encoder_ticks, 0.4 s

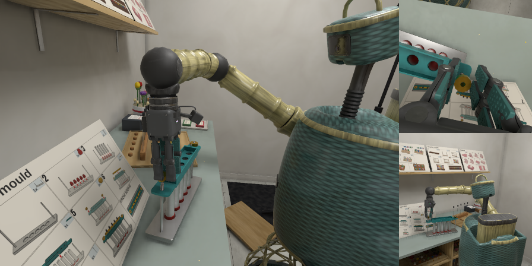R joints 119 -3 92 92 126 85 -92, 481 338 209, -13 7 -99, -12 99 8, 29. Torso joints 406. Base. Camera 282 745 474, 28 -89 -35, -94 -33 8
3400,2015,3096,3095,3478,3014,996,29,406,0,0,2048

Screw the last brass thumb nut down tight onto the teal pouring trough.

3393,2015,3090,3103,3471,3005,999,23,406,0,0,2048
